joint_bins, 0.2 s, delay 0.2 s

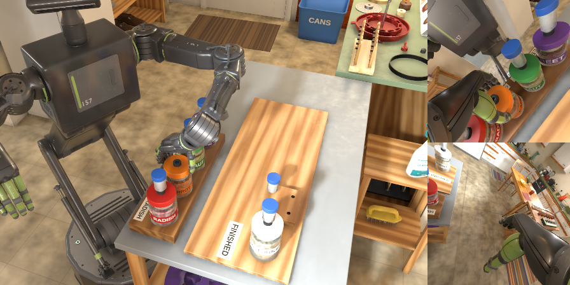R joints 52 82 -10 128 87 -99 39, 359 -352 280, 0 0 -100, 100 0 0, 96, tips 15 -12 123, 21 106 124, 4 106 125, -13 107 122, -28 104 102. L joints 96 20 -96 80 131 -100 -109, 406 64 133, 0 0 -100, 99 16 0, 71, tips 15 -4 125, 20 -88 125, 4 -92 125, -13 -89 121, -28 -87 109. Torso joints 376. Base. Camera 1112 -414 991, -56 48 -68, 65 76 0

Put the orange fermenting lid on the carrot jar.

128 128 128 128 128 128 128 255 128 128 128 128 128 128 128 128 128 128 128 128 128 128 128 128 128 128 128 128 128 128 226 128 131 128 128 123 128 128 125 128 128 124 128 128 123 126 128 128 128 128
